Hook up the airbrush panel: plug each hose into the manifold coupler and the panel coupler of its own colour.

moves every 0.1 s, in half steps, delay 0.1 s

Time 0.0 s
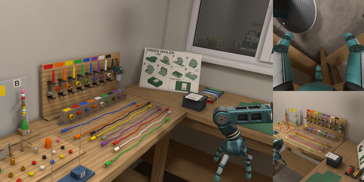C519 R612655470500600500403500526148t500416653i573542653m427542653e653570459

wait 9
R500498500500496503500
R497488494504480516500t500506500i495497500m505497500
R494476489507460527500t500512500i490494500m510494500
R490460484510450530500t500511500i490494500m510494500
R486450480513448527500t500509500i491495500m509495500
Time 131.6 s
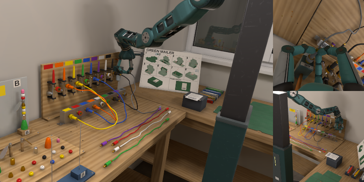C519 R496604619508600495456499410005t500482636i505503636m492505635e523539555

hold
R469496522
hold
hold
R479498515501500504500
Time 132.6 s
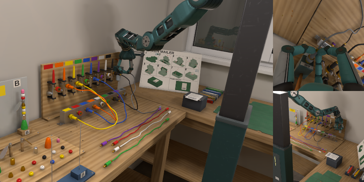C519 R496604618506600496456499410005t500482636i504503636m492504636e525542553

R503500497
hold
hold
Rt500513492i486492487m513493488
Rt500501500i499500500m501500500
Rt500499500i501500500m499500500
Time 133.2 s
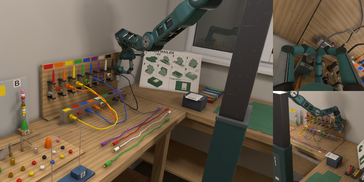C519 R496604618506600496455499411005t500482636i504502636m492504636e525543552

R503500497t500498500i501501500m499501500
R503498497t500498499i502501499m498501499
R504494499t500498499i502501499m498501499
R513486493t500493500i511506500m491505500
R524478485500502500500i514508500m490506501
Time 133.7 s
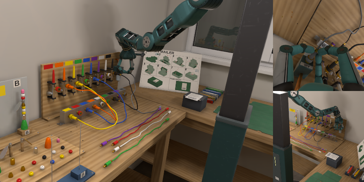C519 R497603618506600496455499411011t500478636i506504636m490506635e525543552

R541474473501514501500t500497500
R557476464503526500500t500502500
R565488449503532500500t500504500
R567504440501534501500
R561526434500534500500
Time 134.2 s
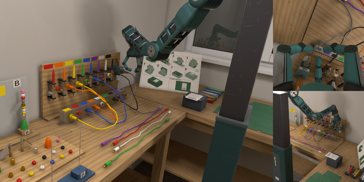C519 R508598610504600498441501419031t500475636i520512636m480511636e533553545

R553544431501534499500
R546556432501534499500
R541562434501534501500
R541562437501534501500
R543562438500534500500
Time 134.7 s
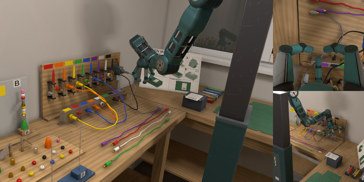C519 R523609592503600499419501442030t500477636i520512636m480512637e544565530

R543562438500532500500
R541560437501530501500
R537554444501532501500
R530546454501534501500
R524534465500536500500
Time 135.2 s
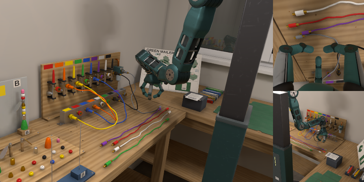C519 R533624577501600499406501466030t500477636i520512636m480512637e554571516

R517524475500534500500
R510516487500522500500
R503508497
hold
hold
